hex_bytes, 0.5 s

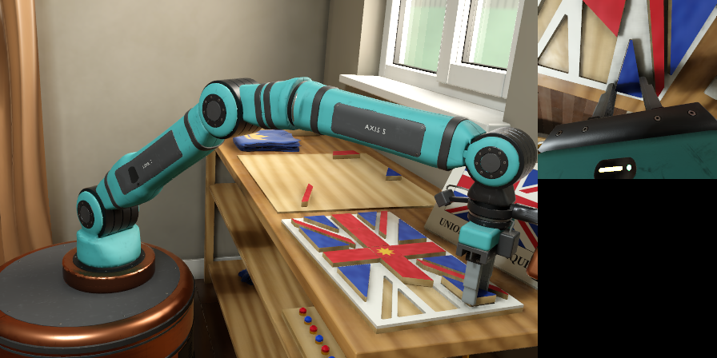R 356 418 787, 0 100 0, 65 0 76, 41. Camera 1202, 2 30 95, 100 -5 0

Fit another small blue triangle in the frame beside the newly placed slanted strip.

8027F58358008008007DA
